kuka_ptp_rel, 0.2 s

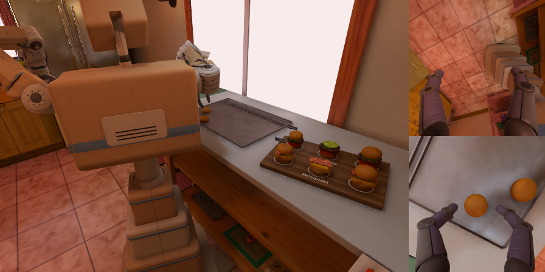R joints 105 -5 134 47 64 59 85, 478 -380 62, -23 -26 -94, -75 66 0, 73, tips 0 -45 146, 0 45 146. L joints -22 136 38 115 -74 38 -124, 330 371 209, 0 0 -100, 0 -100 0, 126, tips 0 75 146, 0 -74 147. Torso joints 481. Base. Camera -811 -58 572, 85 -20 -49, -26 -97 -5

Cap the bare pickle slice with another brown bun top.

R: PTP_REL {A1 -2.37, A2 0.12, A3 -0.11, A4 -0.92, A5 -1.53, A6 -1.34, A7 -0.41}
R: GRIP(73.8)
